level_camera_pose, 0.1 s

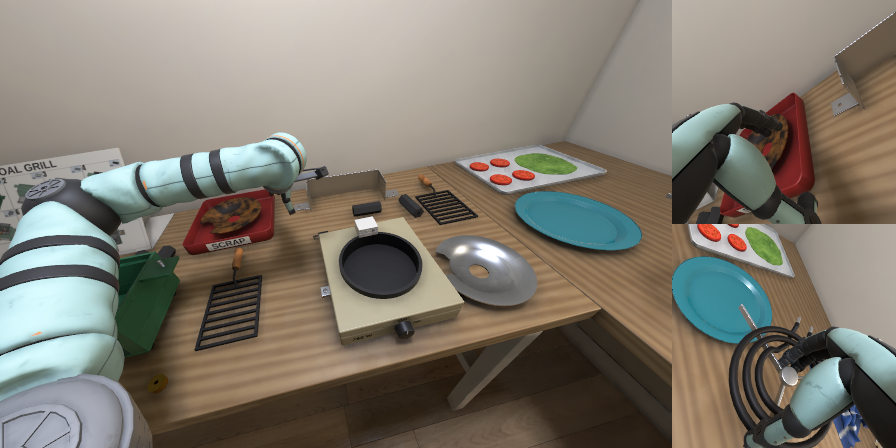R 545 235 221, -5 100 -5, 68 7 73, 59, tips 11 -3 104, 19 69 105, 5 69 105. L -160 304 465, -7 99 13, 52 15 -84, 81, tips 15 -2 92, 19 -93 103, 2 -100 102. Base. Head 26 28. Camera 441, -6 63 77, 100 10 0
R636559305495600495568507573059t500500500i500500500m500500500 L460576366493599513552515416081t500500500i500500500m500500500 B500500500 E500500

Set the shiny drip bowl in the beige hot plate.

R636559305495600495568507573044t500512501i500496500m500493498 L472576360494599514542515411080m501500500
